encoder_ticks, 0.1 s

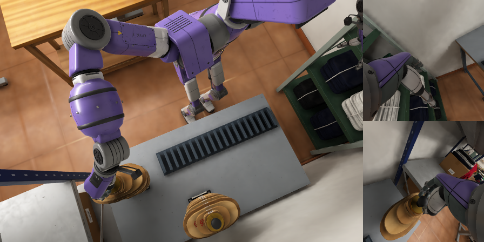R joints 46 134 -46 106 87 -56 77, 278 -633 425, 1 0 -100, 25 -97 0, 22, tips 1 29 122, 26 62 124, 6 69 126, -10 43 56. L joints 91 109 -74 125 81 -50 22, 367 428 322, 0 0 -100, -100 0 0, 96, tips 15 12 123, 21 -106 124, 4 -106 125, -13 -107 122. Torso joints 479. Base. Camera 383 -423 1187, -20 13 -97, 55 83 0
2576,3571,1523,3259,3042,1413,2920,22,1,29,122,26,62,124,6,69,126,-10,43,56,3086,3291,1206,3470,2973,1480,2293,96,15,12,123,21,-106,124,4,-106,125,-13,-107,122,479,0,0,2048

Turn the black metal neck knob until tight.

2587,3572,1513,3257,3046,1419,2888,24,1,27,122,25,62,124,6,72,125,-10,43,56,3086,3292,1206,3471,2973,1480,2293,96,15,12,123,21,-106,124,4,-106,125,-13,-107,122,479,0,0,2048
